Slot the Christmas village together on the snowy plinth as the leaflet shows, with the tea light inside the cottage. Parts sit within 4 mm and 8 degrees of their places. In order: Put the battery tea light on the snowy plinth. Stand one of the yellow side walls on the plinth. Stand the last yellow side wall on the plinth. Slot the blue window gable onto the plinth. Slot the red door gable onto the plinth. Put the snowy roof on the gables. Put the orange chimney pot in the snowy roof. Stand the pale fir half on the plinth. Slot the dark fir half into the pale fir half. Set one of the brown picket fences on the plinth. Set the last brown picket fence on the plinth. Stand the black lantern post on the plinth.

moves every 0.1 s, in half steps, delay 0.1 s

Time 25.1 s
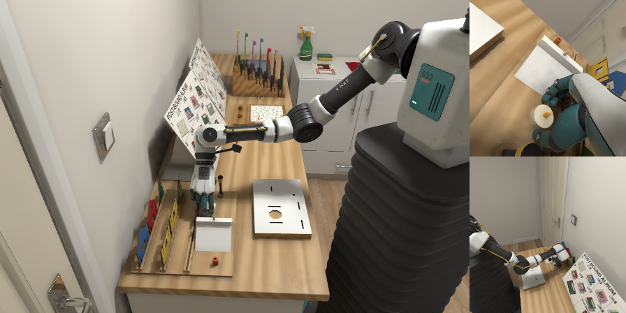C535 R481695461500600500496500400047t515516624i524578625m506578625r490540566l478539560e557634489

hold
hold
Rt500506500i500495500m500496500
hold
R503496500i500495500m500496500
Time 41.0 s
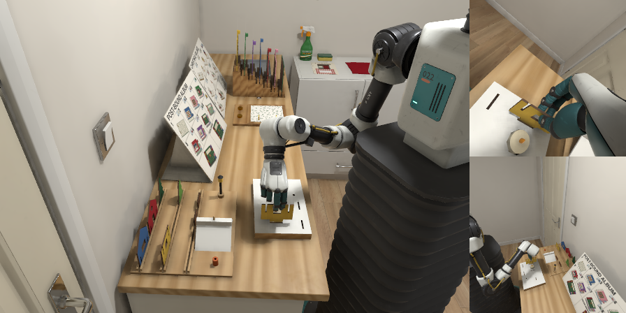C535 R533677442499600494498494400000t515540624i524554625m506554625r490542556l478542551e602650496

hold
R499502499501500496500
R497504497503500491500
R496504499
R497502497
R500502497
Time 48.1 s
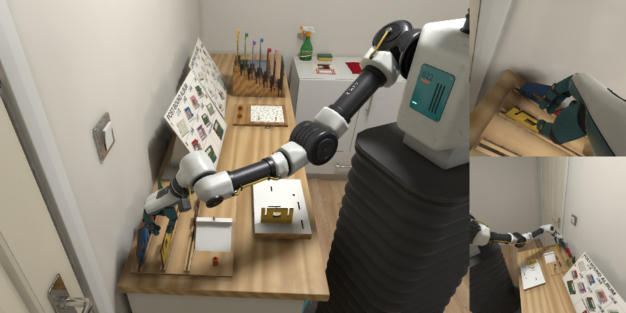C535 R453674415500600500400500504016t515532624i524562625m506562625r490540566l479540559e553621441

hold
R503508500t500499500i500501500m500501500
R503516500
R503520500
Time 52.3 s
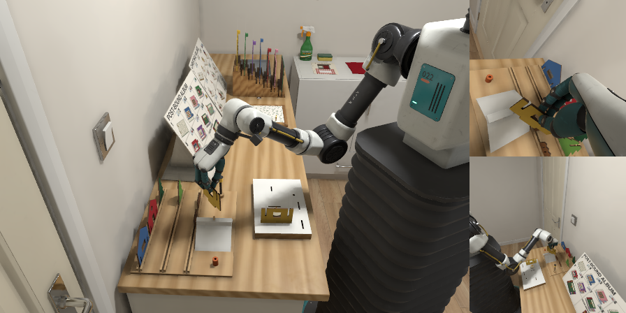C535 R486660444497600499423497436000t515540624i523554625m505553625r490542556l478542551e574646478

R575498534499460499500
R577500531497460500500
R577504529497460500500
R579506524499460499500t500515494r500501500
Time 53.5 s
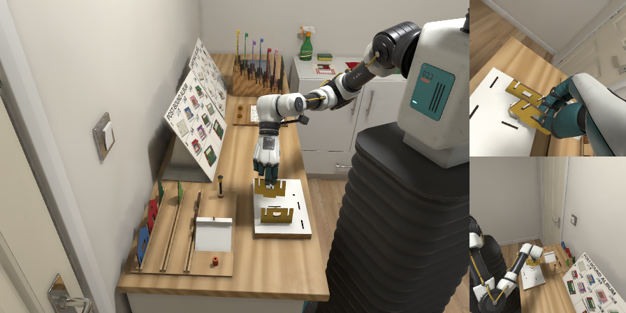C535 R530668459499600495491495401000t514540624i523554625m505553625r490543556l478542551e593629533

R510540498500494500500
hold
R500502497
hold
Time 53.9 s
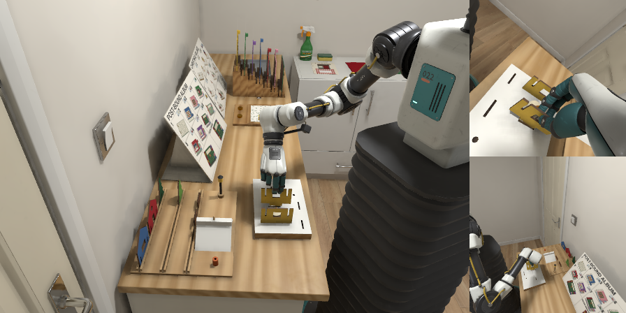C535 R534677460500600495498495400000t514540624i523554625m505553625r490543556l478542551e598632530

hold
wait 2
R496498496
hold
hold
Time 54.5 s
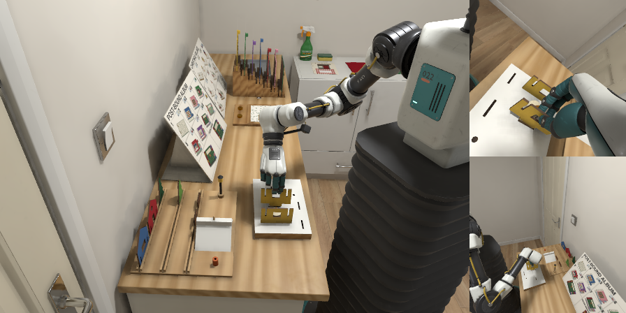C535 R534677460500600495498495400000t514540624i523554625m505553625r490543556l478542551e598633530

Rt500515495m500490495
hold
hold
R500500497501498499500
R499502499503492497500
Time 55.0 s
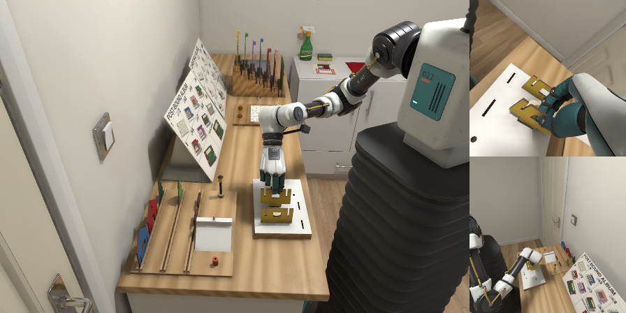C535 R534677460500600495498495400000t514539624i523554625m506553625r490543556l478542551e598633529

R496504499501490496500
R496504499
R497504497
hold
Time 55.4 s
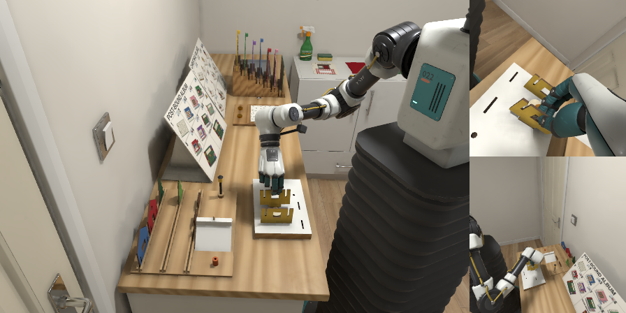C535 R533678460502600495503495400000t514539624i523554625m507553625r490543556l478542551e596634527

R501500499
R500498497
R500498497
hold
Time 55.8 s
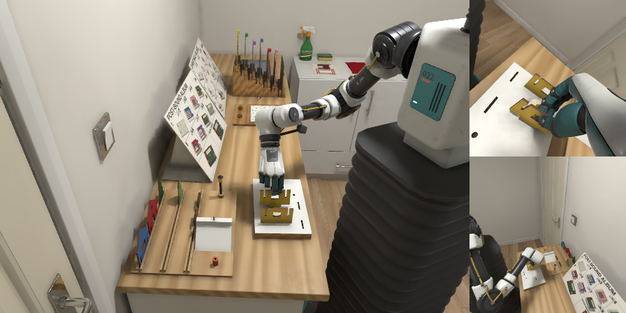C535 R533678460502600495503495400000t514539624i523554625m507553625r490543556l478542551e596634527

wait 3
R501496499
R501494499503500500500
hold
Ri499494498m499489494
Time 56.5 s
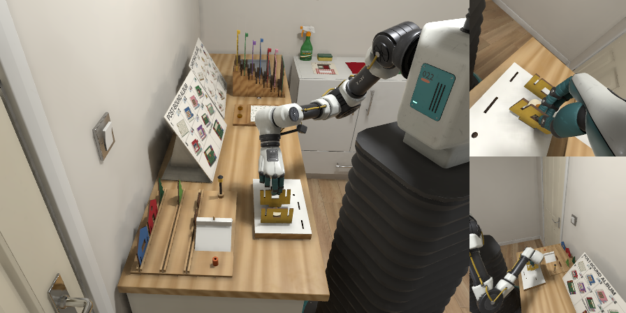C535 R534678460502600496503496400000t514539625i523554625m507553625r490543556l478542551e596634527

hold
hold
hold
R501500496500500503500
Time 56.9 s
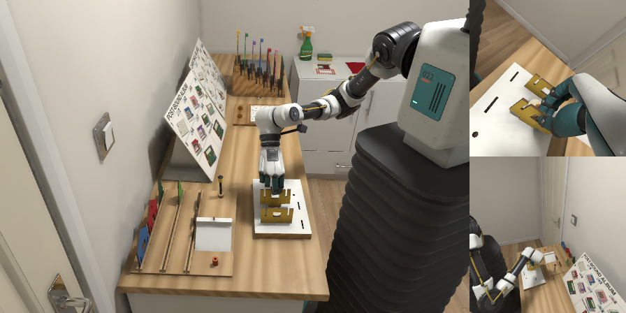C535 R534677460502600497503497400000t514539625i523554625m507553625r490543556l478542551e596635527

R500502494
hold
R499500499
R499500499
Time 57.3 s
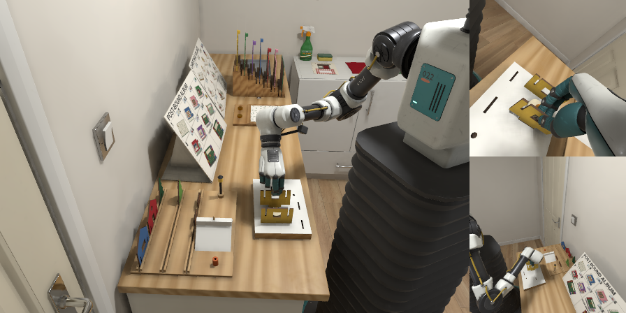C535 R534678460501600496503496400000t514539625i523554625m507553625r490543556l478542551e597635526

R499502499
R500502497
R500498497
R499498499
R499498499
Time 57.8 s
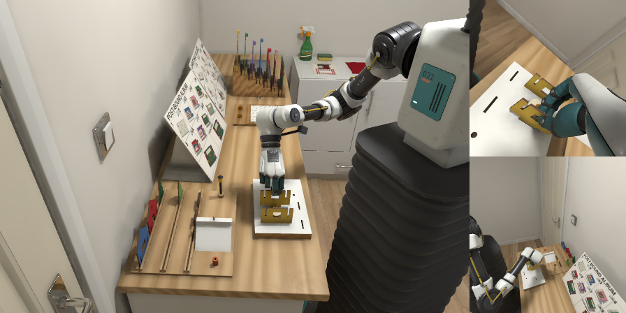C535 R534678460501600496503496400000t514539625i523554625m507553625r490543556l478542551e597635526

hold
hold
hold
R500496497503498500500
R499494499
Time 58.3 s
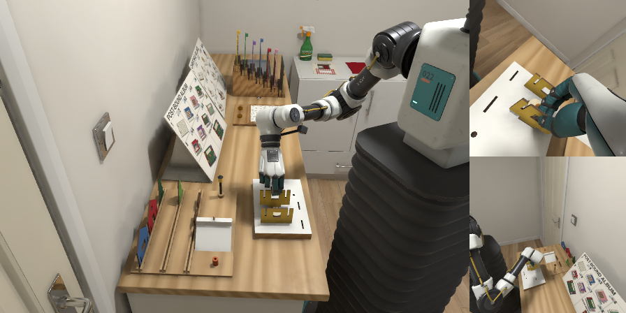C535 R533678460501600497503497400000t514539625i523554625m507553625r490543556l478542551e597635526

hold
R500496497
hold
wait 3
R500498497500500497500
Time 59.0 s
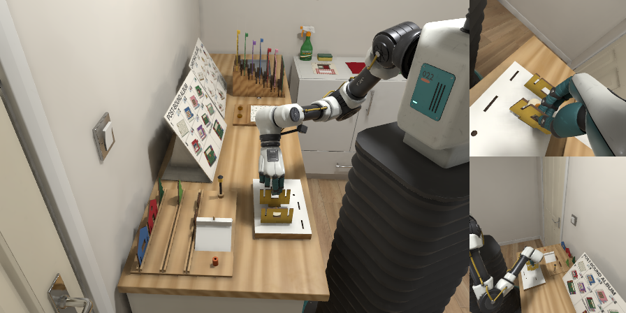C535 R533678460501600498504498400000t514539625i523554625m507552625r490543556l478542551e597636525

R500500497
R500502497
R500502497
hold
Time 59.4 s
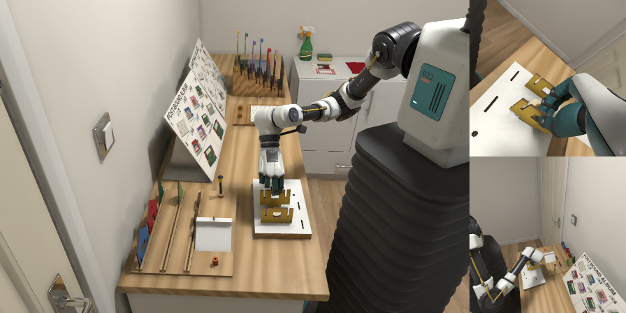C535 R533678460502600498503498400000t514539625i523554625m507552625r490543556l478542551e596636525

R498500496
R498502496t501515495i499495498m498488494
R500502497
R501502499
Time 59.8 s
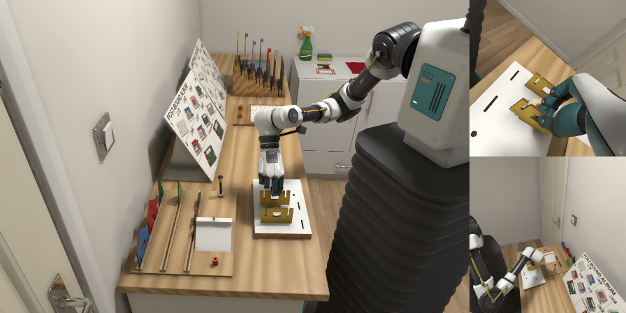C535 R533679460502600498503498400000t515539625i523554625m508552625r490543556l478542551e597637524

R503504497500498503500
R503506497502498504500
R503506497500500506500
R504504498
